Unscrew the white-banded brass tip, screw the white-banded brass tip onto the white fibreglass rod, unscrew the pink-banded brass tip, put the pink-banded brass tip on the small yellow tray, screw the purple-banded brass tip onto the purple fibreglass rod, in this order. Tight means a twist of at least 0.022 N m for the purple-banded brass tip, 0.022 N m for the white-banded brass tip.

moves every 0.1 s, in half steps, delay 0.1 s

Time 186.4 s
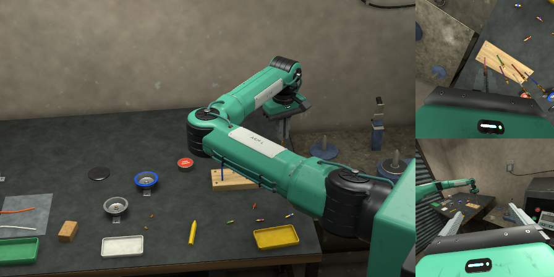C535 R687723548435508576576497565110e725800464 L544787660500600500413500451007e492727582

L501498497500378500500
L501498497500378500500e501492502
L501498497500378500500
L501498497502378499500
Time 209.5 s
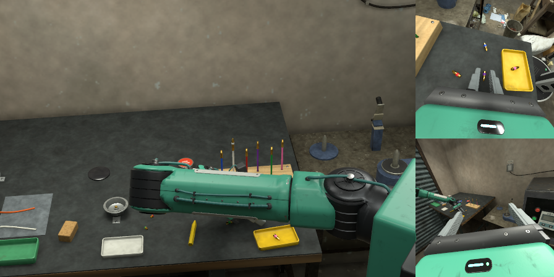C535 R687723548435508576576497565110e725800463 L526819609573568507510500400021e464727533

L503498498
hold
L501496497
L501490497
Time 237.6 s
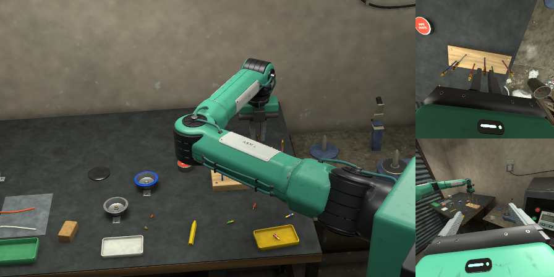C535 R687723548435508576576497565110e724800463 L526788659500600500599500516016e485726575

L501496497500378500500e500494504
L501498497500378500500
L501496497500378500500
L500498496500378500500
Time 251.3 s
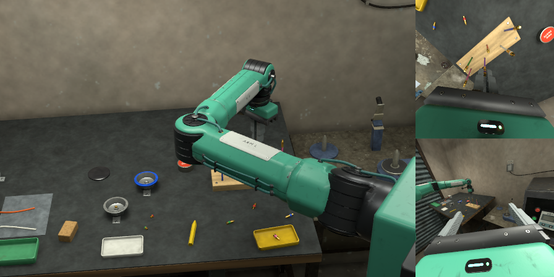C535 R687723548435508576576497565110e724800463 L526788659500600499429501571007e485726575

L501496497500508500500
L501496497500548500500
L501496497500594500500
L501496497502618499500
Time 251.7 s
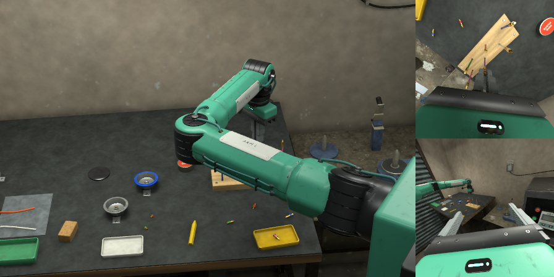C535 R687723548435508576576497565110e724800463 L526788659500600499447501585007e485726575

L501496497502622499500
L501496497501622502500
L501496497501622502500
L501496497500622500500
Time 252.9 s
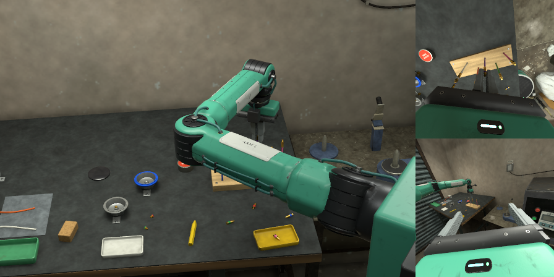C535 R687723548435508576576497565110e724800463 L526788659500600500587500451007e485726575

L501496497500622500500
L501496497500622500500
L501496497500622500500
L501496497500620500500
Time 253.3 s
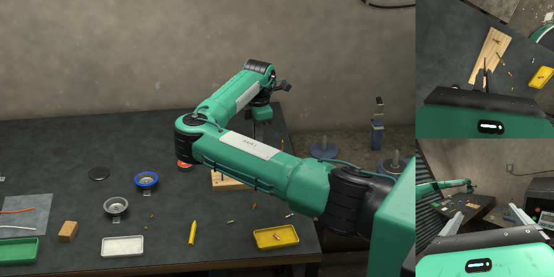C535 R687723548435508576576497565110e724800463 L526788659500600500518500402007e485725575

L501496497500622500500
L501496497500622500500
L501496497500622500500
L501496497500622500500
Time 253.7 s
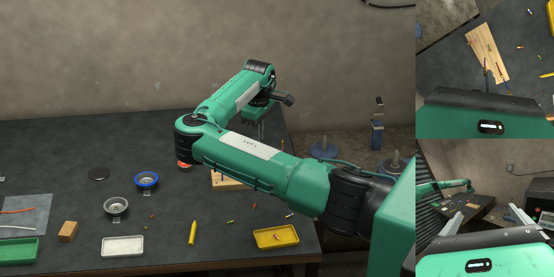C535 R687723548435508576576497565110e724800463 L526788659500600500436500424007e485726575

L501496497500622500500
L501496497500622500500
L501496497500614500500
L501496497500572500500
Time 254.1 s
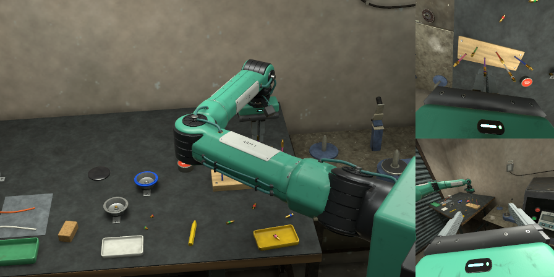C535 R687723548435508576576497565110e724800463 L526788659500600500400500501007e485726575

L501496497500528500500
hold
hold
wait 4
L501494497
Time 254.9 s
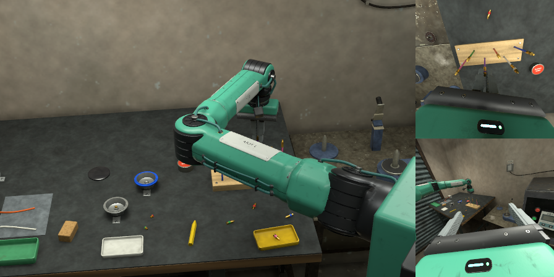C535 R687723548435508576576497565110e724800463 L526788659500600499403501522007e485726575

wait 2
L501494497501452502510
L501494497501402502509
L501494497502380499500
L501494497502378499500
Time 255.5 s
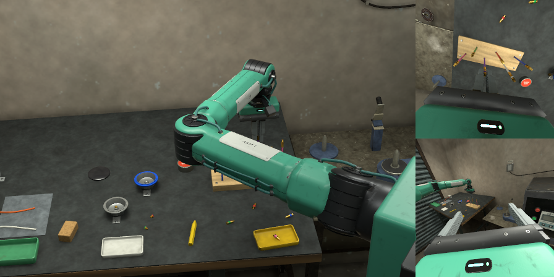C535 R687723548435508576576497565110e724800463 L526788659500600499402500478007e485726575

L501494497500378500500
L501494497500378500500e501496506
L501498497500380500500
L501498497502378499500
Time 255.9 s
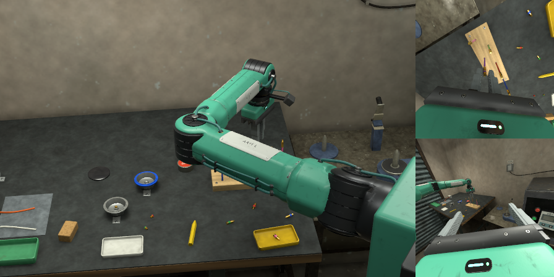C535 R687723548435507576576497565110e724800463 L526788659500600500455500411016e485726575

L501500497500378500500
L501496497500378500500
L501498497500378500500
L500498496500378500500
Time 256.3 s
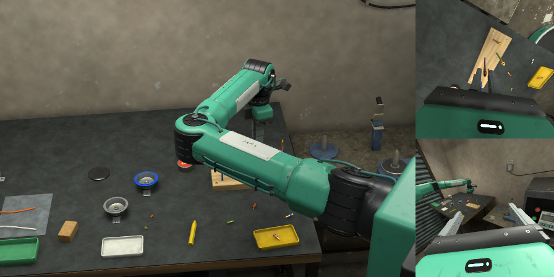C535 R687723548435508576576497565110e724800463 L526788659500600499540499408016e485726575

L501496497500378500500
L501496497501380502500
L501498497501380502500
L501498497500378500500
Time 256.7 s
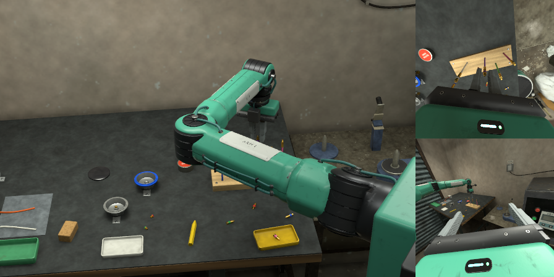C535 R687723548435508576576497565110e724800463 L526788659500600500596500472016e485726575

L501496497502378499500
L501496497500378500500
L501496497500378500500
L501498497500378500500
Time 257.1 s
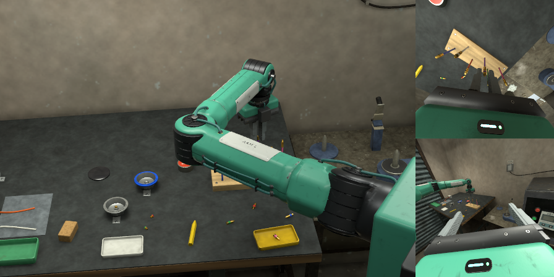C535 R687723548435508576576497565110e724800463 L526788659500600499576500565016e485726575

L501498497500378500500
L501496497500378500500e500494504
L501496497500378500500
L501496497500378500500
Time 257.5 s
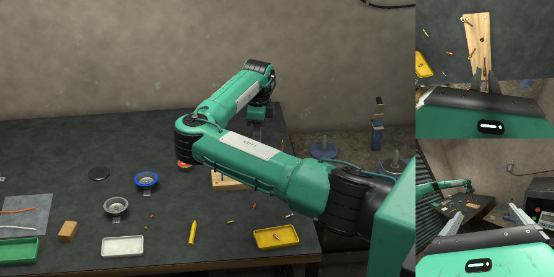C535 R687723548435508576576497565110e724800463 L526788659500600500509500600016e485726575

L500498496500380500500
L501496497500386500484
L501498497500428500500
L501498497500472500500
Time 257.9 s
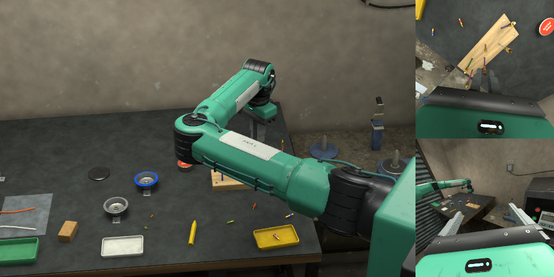C535 R687723548435508576576497565110e724800463 L526788659500600500433500574008e485725575

hold
L501498497500508500500
L501498497500550500500
L501498497500594500500
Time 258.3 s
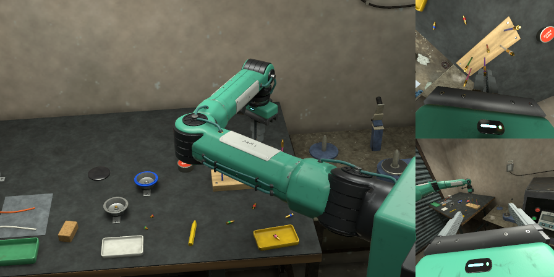C535 R687723548435508576576497565110e724800463 L526788659500600500434500575007e485725575

L501498497500616500500
L501498497501620502500
L501498497501622502500
L501498497500622500500
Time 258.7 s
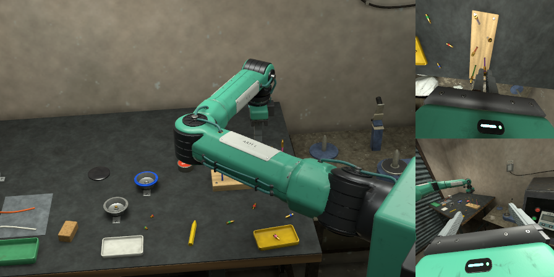C535 R687723548435508576576497565110e724800463 L526788659500600500510500599007e485726575

L501498497500622500500
L501498497500622500500
L501498497500622500500
L501498497500622500500
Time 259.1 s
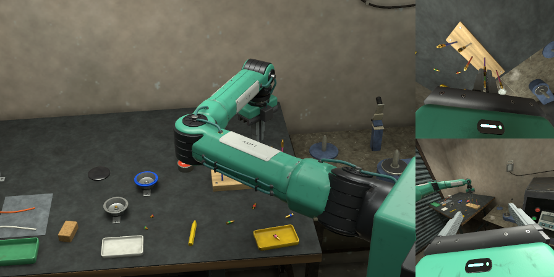C535 R687723548435507576576497565110e724800463 L526788659500600499583500556007e485726575

L501498497500622500500
L501498497500622500500
L501498497500622500500
L501498497500622500500
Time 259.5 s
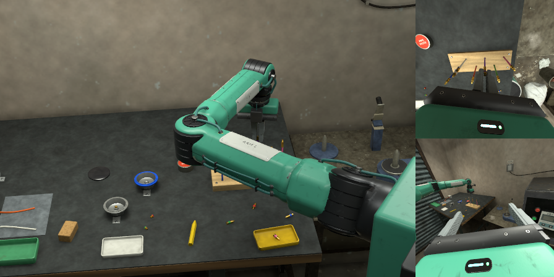C535 R687723548435508576576497565110e724800463 L526788659500600499596500471007e485726575

L501498497500622500500e500494504
L501498497500622500500
L501498497500622500500
L501498497500622500500
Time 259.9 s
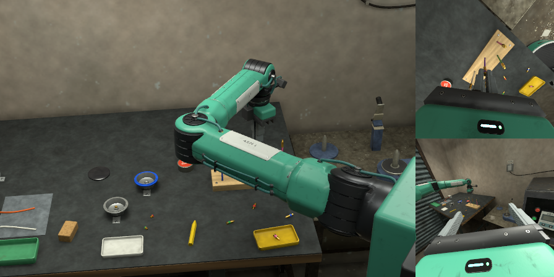C535 R687723548435508576576497565110e724800463 L526788659500600500539500408007e485725575

L501498497500622500500
L501498497500622500500
L501498497500622500500
L501498497500622500500
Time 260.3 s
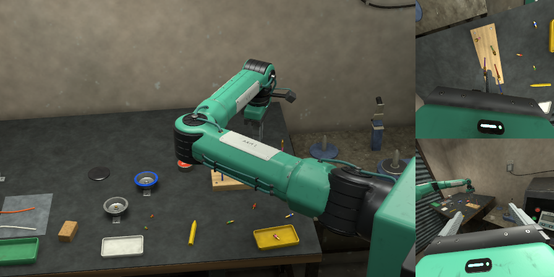C535 R687723548435508576576497565110e724800463 L526788659500600500453500412007e485725575

L501498497500622500500
L501498497500622500500
L501498497500620500500
L501498497500612500500
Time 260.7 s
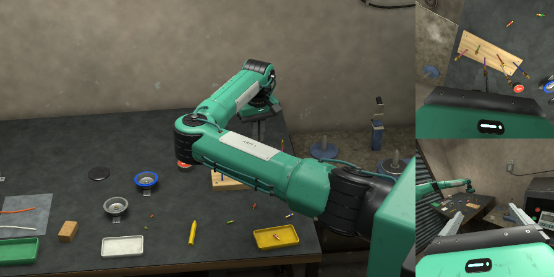C535 R687723548435508576576497565110e724800463 L526788659500600500402500480007e485726575

L501498497500574500500
hold
hold
hold
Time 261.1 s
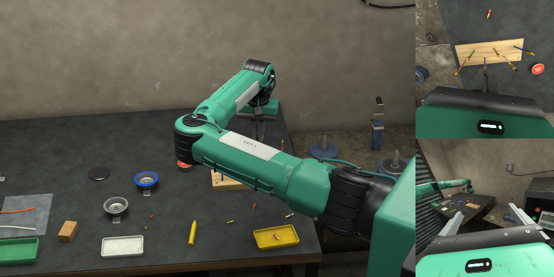C535 R687723548435508576576497565110e724800463 L526788659501600500403501523007e485726575

L501498497500452500510
L501498497500402500509
L501498497500380500500
L501498497500378500500
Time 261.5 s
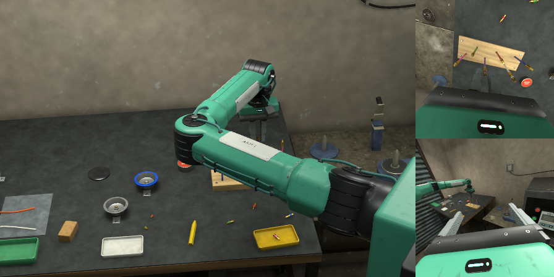C535 R687723548435508576576497565110e724800463 L526788659501600500405500468016e485726575

L501496497500378500500
L501496497500378500500
L501496497500378500500
L501498497500378500500e500494504
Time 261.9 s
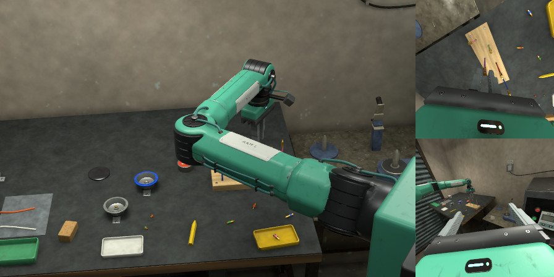C535 R687723548435508576576497565110e724800463 L526788659500600500454500411016e485726575

L501498497500378500500
L499494498500378500500
L500498496500378500500
L501498497501378502500
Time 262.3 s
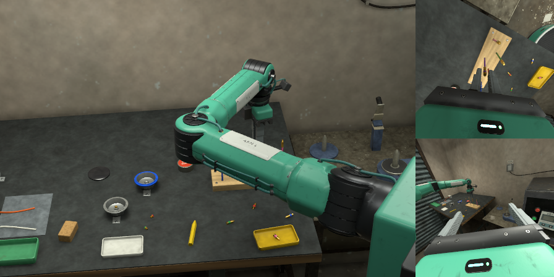C535 R687723548435508576576497565110e724800463 L526788659500600499540499408016e485725575

L501498497501378502500
L501496497500378500500
L501496497502378499500
L501496497502378499500
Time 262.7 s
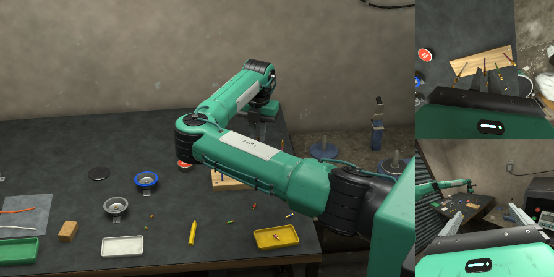C535 R687723548435508576576497565110e724800463 L526788659500600499596500472016e485726575

L500498496500378500500
L501498497500378500500
L501498497500378500500
L501496497500378500500
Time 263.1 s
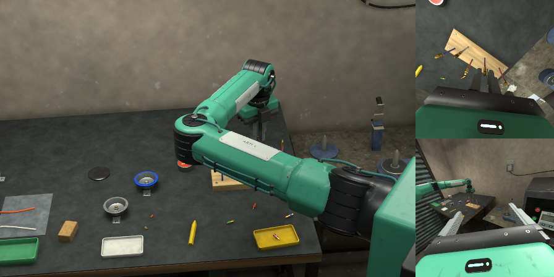C535 R687723548435508576576497565110e724800463 L526788659500600500583500556016e485726575

L501496497500378500500
L501498497500378500500
L501498497500380500500
L501496497500380500500
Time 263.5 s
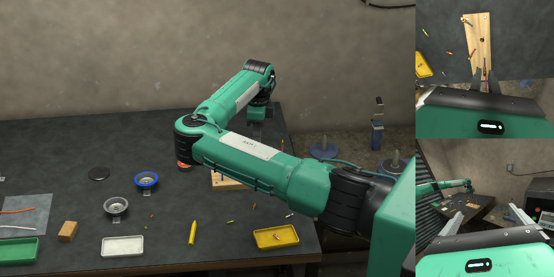C535 R687723548435508576576497565110e724800463 L526788659500600500498500600016e485726575

L501496497500378500500
L501498497500386500484
L501498497500426500500
hold
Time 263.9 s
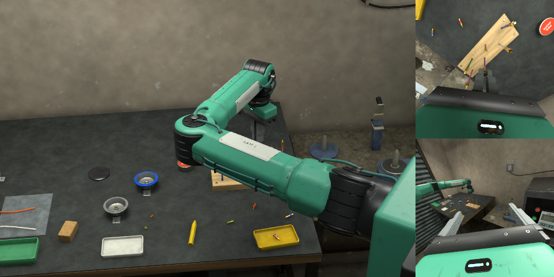C535 R687723548435507576576497565110e724800463 L526788659500600500433500574007e485726575

hold
L501498497500508500500
L501498497500548500500e500494504
L501498497500594500500
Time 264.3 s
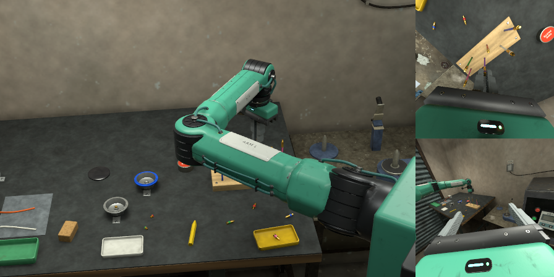C535 R687723548435508576576497565110e724800463 L526788659500600500433500574007e485726575

L501498497500618500500
L501498497500622500500
L501498497500622500500
L501498497500622500500
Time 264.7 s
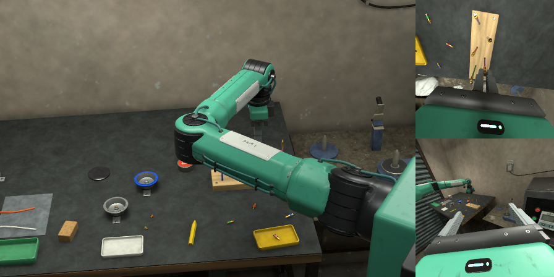C535 R687723548435508576576497565110e724800463 L526788659500600499510501599007e485726575

L501498497500620500500
L501498497502622499500
L501498497502622499500
L501498497500622500500
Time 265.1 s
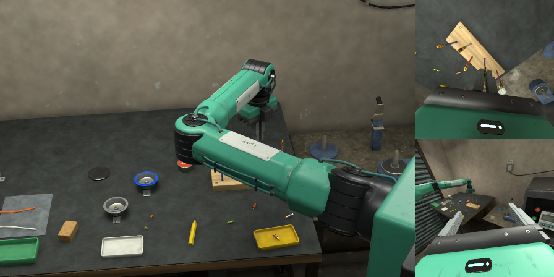C535 R687723548435508576576497565110e724800463 L526788659500600500583500555007e485726575

L501498497500622500500
L501498497500622500500
L501498497502622499500
L501498497500622500500
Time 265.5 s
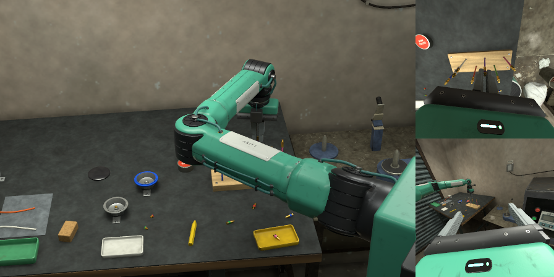C535 R687723548435508576576497565110e724800463 L526788659500600499596500471007e485726575

L501498497500622500500
L501498497500622500500
L501498497500622500500
L501498497500622500500
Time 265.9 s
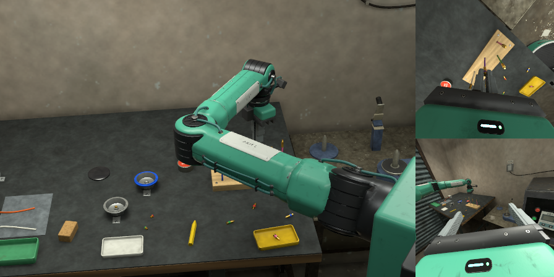C535 R687723548435508576576497565110e724800463 L526788659500600500539500408007e485726575

L501498497500622500500e501496506
L501498497500620500500
L501498497500622500500
L501498497500622500500
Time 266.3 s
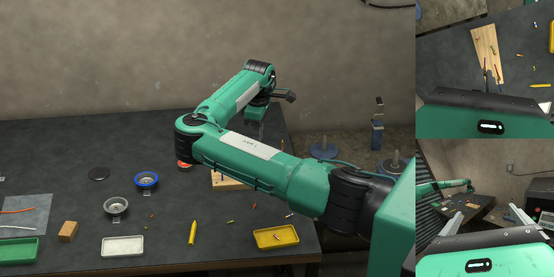C535 R687723548435507576576497565110e724800463 L526788659500600500454500411007e485725575

L501498497500622500500
L501498497500622500500
L501498497500622500500
L501498497500614500500
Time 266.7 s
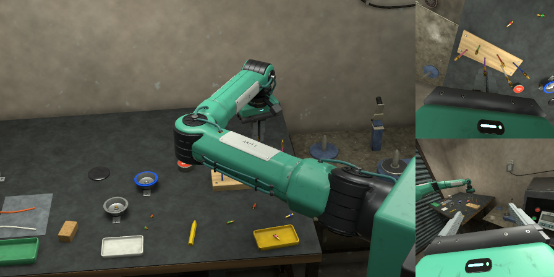C535 R687723548435508576576497565110e724800463 L526788659501600500400501490007e485726575

L501498497500572500500
L501498497501528502500
hold
hold
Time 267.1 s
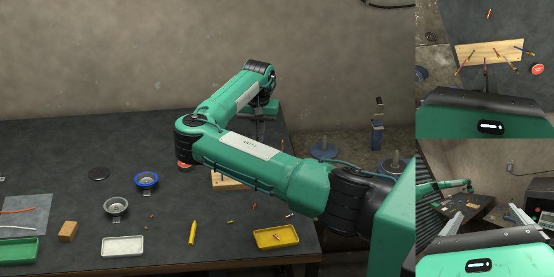C535 R687723548435508576576497565110e724800463 L526788659500600500403500523007e485726575

hold
L501498497500500500500
L501498497500474500510
L501498497500428500509
L501498497500392500500
L501496497500380500500
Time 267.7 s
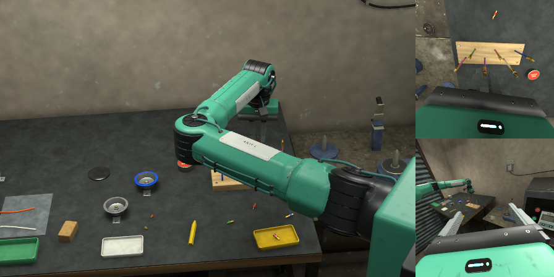C535 R687723548435508576576497565110e724800463 L526789659500600500400500500016e485726575

L501496497500378500500
L501496497500378500500
L501496497500378500500
L499496498502378499500
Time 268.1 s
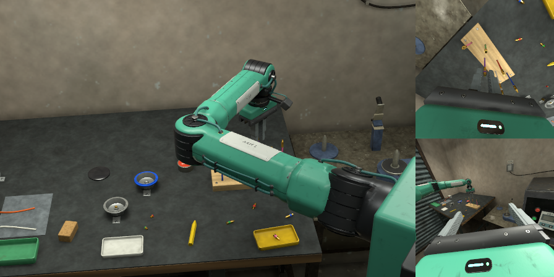C535 R687723548435508576576497565110e724800463 L526788659500600499436500423016e485726575

L499498498502378499500e498494501
L501496497500378500500
L501496497500378500500
L502498496500378500500
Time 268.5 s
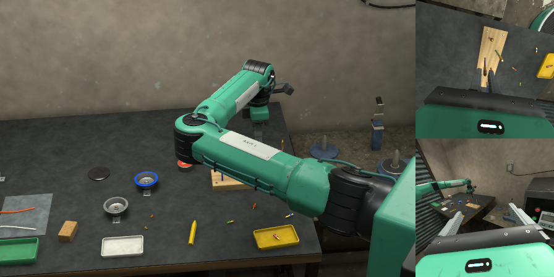C535 R687723548435508576576497565110e724800463 L526788659500600500518500402016e485725575

L501498497500378500500
L501496497500378500500
L500498496500378500500
L500498496501378502500
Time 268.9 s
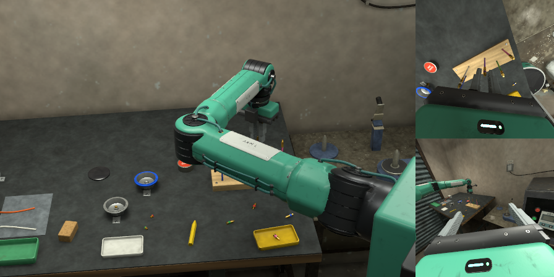C535 R687723548435508576576497565110e724800463 L526788659501600499588499452016e485726575

L501496497501378502500
L502496499500378500500
L501496497500378500500
L501498497500378500500
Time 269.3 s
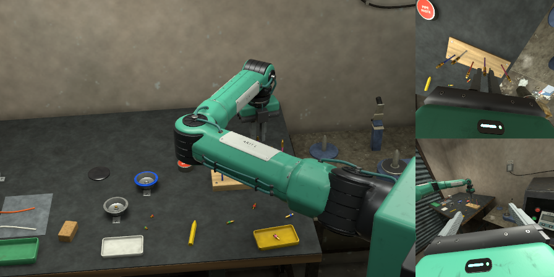C535 R687723548435508576576497565110e724800463 L526788659500600500593500537016e485726575

L501498497500378500500
L501498497500380500500
L501496497500380500500
L501496497501378502500
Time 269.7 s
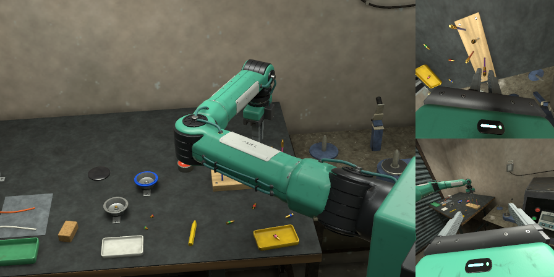C535 R687723548435508576576497565110e724800463 L526788659500600499531500595016e485726575

L501496497501378502500e500494504
L501498497500378500500
L501496497502404499484
L500498496500452500500
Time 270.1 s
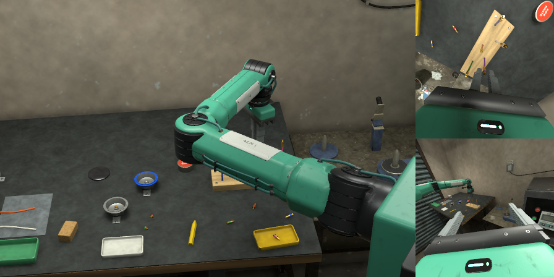C535 R687723548435508576576497565110e724800463 L526788659500600500446500584016e485725575

L501496497500486500500
hold
L501496497500528500500
L501496497500574500500
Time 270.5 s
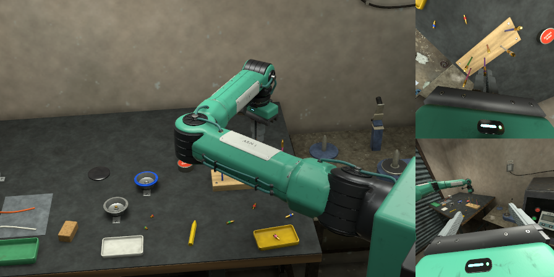C535 R687723548435508576576497565110e724800463 L526788659500600500429500571007e485725575

L501496497500608500500
L501496497500620500500
L501496497500622500500
L501496497500622500500
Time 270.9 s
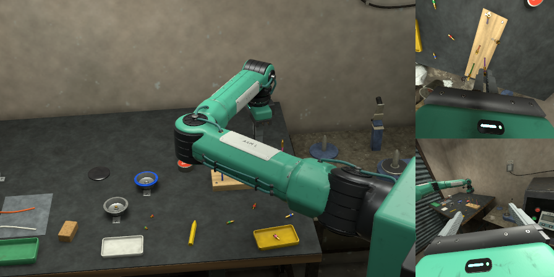C535 R687723548435508576576497565110e724800463 L526788659500600499488501599007e485726575

L501496497500622500500
L501496497502622499500
L499498498502620499500
L499498498500620500500
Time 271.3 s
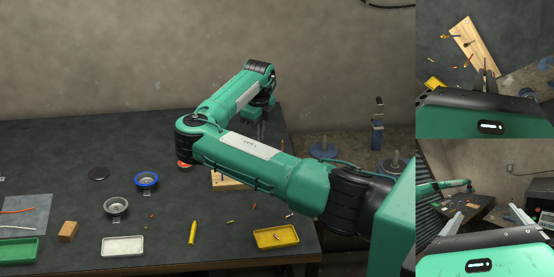C535 R687723548435508576576497565110e724800463 L526788659500600499569500572007e485726575

L501498497501622502500
L501496497502622499500
L501496497502622499500
L501498497500622500500
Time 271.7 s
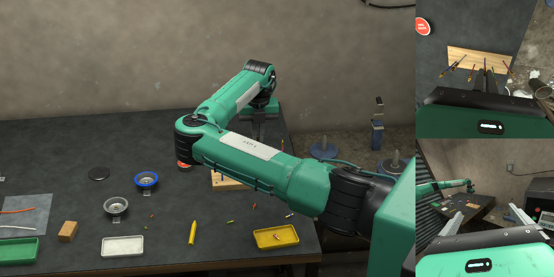C535 R687723548435508576576497565110e724800463 L526788659500600500598499482007e485726575

L501498497500622500500
L501496497500622500500
L501496497500622500500
L501498497500622500500e502496508
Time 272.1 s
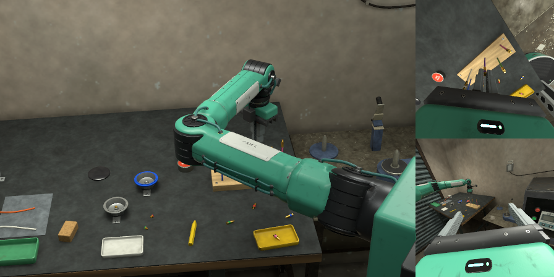C535 R687723548435508576576497565110e724800463 L526788659500600500558500418007e485726575

L501498497500622500500
L501496497500622500500
L501496497500622500500
L501498497500622500500
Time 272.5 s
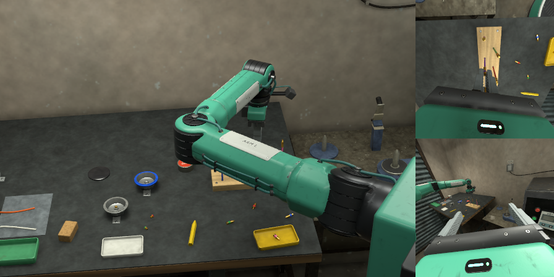C535 R687723548435508576576497565110e724800463 L526788659500600500463500407007e485726575

L501498497500622500500
L501496497500622500500
L501496497500622500500
L501498497500622500500
